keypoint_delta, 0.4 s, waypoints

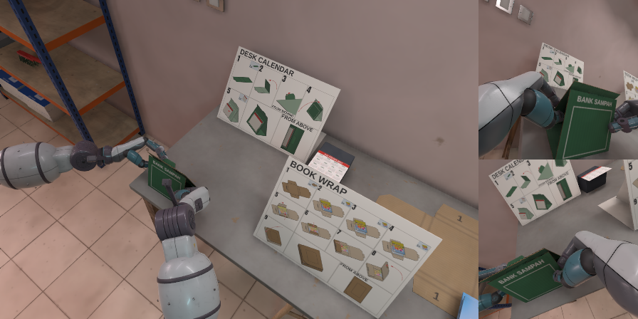R -158 887 539, -54 64 55, 84 33 43, 0, tips 21 50 152, 25 67 155, 9 56 78. L -244 902 662, 81 49 -33, -51 30 -81, 0, tips 22 -50 152, 30 -67 154, 6 -68 154. Base. Camera 958, 3 79 61, 100 -3 0

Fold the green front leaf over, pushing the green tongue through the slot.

R500502505498499496498500496t506508498i501491497m500499501 L495510491504499503508493509t502493498i500505498m501508496 B500500500
